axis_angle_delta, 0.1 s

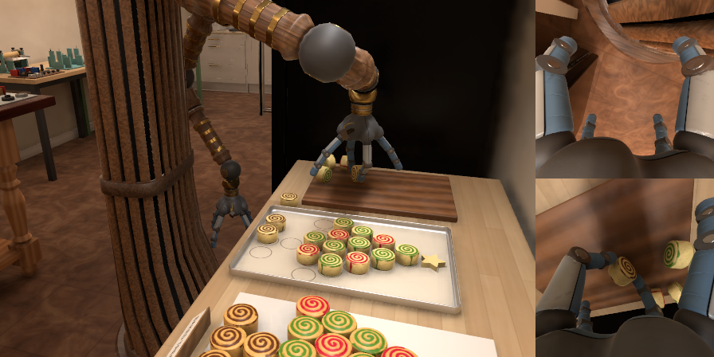R 550 3 948, 0 0 -100, -37 93 0, 46, tips 0 -33 179, 134 0 167, 0 32 179, -133 0 168. L 66 298 524, -1 0 -100, -47 -88 0, 195, tips 0 110 179, 110 0 179, 0 -110 179, -110 0 179. Base. Camera 540 -1284 1442, -19 91 -38, 98 20 0

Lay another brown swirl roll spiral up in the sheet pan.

right position: -0.1 -0.1 0.3; rotation: -0.03 0.04 -1.00 1.5; gripper: 3.1; thumb: 0.0 0.3 -0.1; index: -0.1 0.0 0.1; middle: 0.0 -0.4 -0.2; ring: 0.0 0.0 0.0
left rotation: 1.00 -0.08 0.02 0.1
base: 0.0 0.0 0.0
